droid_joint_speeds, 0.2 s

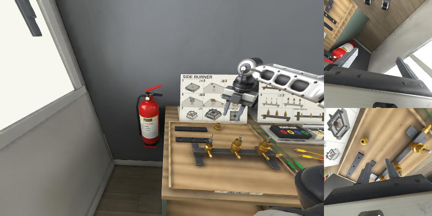R joints 55 93 -47 95 -87 98 77, 342 -524 164, 0 1 -100, -96 -29 0, 41. L joints 147 3 -133 44 -27 111 -150, 455 100 476, 0 0 -100, 0 100 0, 110. Torso joints 428. Base. Head -29 32. Camera 119 -43 463, 75 -41 -52, -48 -88 0

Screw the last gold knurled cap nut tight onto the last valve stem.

[-0.13, -0.57, -0.05, -0.79, -0.40, -0.18, -1.94, 0.62, 0.00, 0.00, 0.00, 0.00, 0.00, 0.00, 0.00, 0.00, 0.000, 0.000, 0.000, 0.00, 0.00, 0.00]
